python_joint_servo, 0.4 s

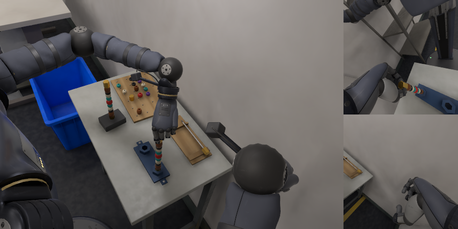R joints 132 82 -106 114 -94 79 -148, 478 -391 385, 0 0 -100, 100 0 0, 21, tips 16 22 106, 17 73 107, 6 44 74, -10 40 66, -22 39 59. L joints 89 12 -89 77 123 -78 -73, 462 -64 226, 2 1 -100, 71 70 2, 7, tips 15 -32 124, 15 -63 125, 6 -45 62, -10 -43 56, -22 -42 51. Torso joints 727. Base. Camera 143 -465 895, 45 50 -74, 78 -62 6
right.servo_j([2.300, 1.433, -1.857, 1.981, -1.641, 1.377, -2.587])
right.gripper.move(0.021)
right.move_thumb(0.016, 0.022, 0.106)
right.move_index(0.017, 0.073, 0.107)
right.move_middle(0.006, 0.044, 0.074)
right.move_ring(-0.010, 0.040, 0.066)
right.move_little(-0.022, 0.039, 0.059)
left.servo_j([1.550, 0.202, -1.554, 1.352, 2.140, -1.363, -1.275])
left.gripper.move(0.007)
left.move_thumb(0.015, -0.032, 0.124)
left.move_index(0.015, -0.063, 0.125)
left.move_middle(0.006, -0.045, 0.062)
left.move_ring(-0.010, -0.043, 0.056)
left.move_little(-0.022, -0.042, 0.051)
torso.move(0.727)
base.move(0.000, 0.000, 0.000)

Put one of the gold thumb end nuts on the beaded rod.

right.servo_j([2.301, 1.431, -1.856, 1.981, -1.640, 1.379, -2.586])
right.move_thumb(0.016, 0.023, 0.106)
right.move_middle(0.006, 0.044, 0.073)
right.move_ring(-0.010, 0.040, 0.065)
right.move_little(-0.021, 0.039, 0.059)
left.servo_j([1.567, -0.079, -1.579, 1.004, 2.121, -1.862, -1.997])
left.gripper.move(0.000)
left.move_thumb(0.016, -0.044, 0.121)
left.move_index(0.017, -0.052, 0.122)
left.move_little(-0.022, -0.042, 0.050)
